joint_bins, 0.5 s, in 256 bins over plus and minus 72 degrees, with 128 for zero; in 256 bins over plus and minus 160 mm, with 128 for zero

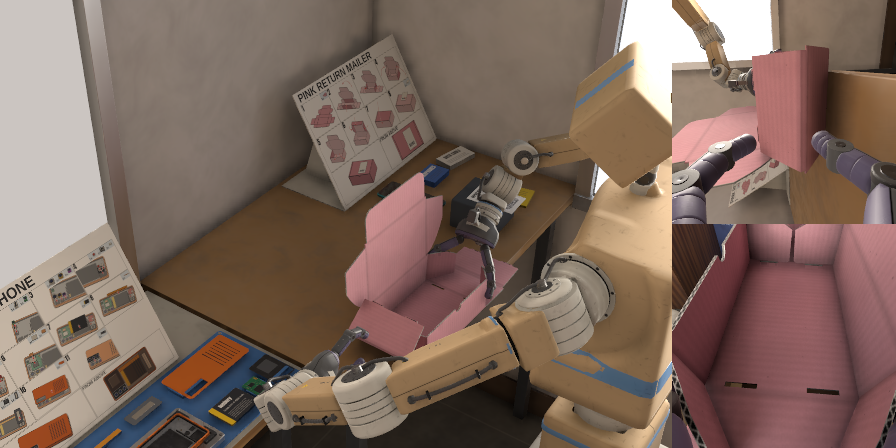R joints 61 43 -77 85 -47 23 127, 404 -116 839, -2 81 -58, 100 2 0, 126, tips 0 -81 142, 0 80 142. L joints 63 50 -98 65 -12 71 44, 411 218 884, -3 -99 -16, 0 16 -99, 44, tips 0 31 146, 0 -30 147. Torso joints 481. Base. Camera -374 1376 2135, 48 -67 -57, -81 -59 0

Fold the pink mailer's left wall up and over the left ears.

128 128 128 128 128 128 128 254 128 125 127 128 132 127 122 118 133 137 128 107 128 90 128 128 128 128 128 128 128 128 128 128
